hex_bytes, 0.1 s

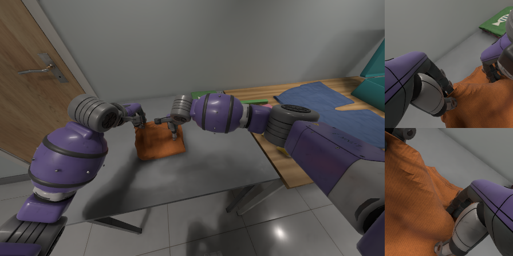R -92 457 393, -7 99 -11, -33 8 94, 55, tips 15 14 125, 21 83 126, 4 85 125, -13 82 122. L -197 363 354, 5 99 16, 6 15 -99, 1, tips 16 -41 123, 21 -57 125, 4 -58 125, -12 -53 122. Base. Head -11 47. Camera 1284, 0 73 68, 100 0 0

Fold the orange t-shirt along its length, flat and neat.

7F88118047DB8137F890F80081A8017F97D580D8007D58008007DC800800800800800800800FEF800800800800800800800800800800800800800800800800800
